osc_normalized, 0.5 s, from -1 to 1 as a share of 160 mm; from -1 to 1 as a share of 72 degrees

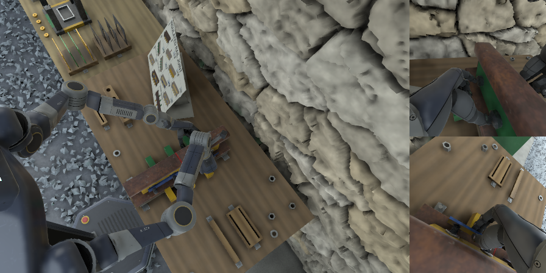R 608 -55 95, 6 40 -91, 0 -92 -40, 1, tips 14 38 125, 22 54 126, 5 54 124, -10 43 56, -22 42 51. L 608 57 88, 0 -71 -71, -100 0 0, 58, tips 15 3 125, 15 -97 125, 6 -43 74, -10 -40 66, -21 -39 59. Base. Camera 321 -341 1286, 27 30 -91, 83 -55 7

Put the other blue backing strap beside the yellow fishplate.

[0.000, 0.000, 0.000, 0.000, 0.000, 0.000, 0.73, -0.008, -0.125, 0.031, 0.007, 0.098, 0.016, 0.000, 0.079, 0.016, -0.002, -0.002, 0.011, 0.001, -0.004, 0.010, 0.000, 0.000, 0.000, 0.000, 0.000, 0.000, -0.20, 0.000, 0.000, 0.000, 0.000, 0.000, 0.000, 0.000, 0.000, 0.000, 0.000, 0.000, 0.000, 0.000, 0.000, 0.000, 0.000, 0.000, 0.000]
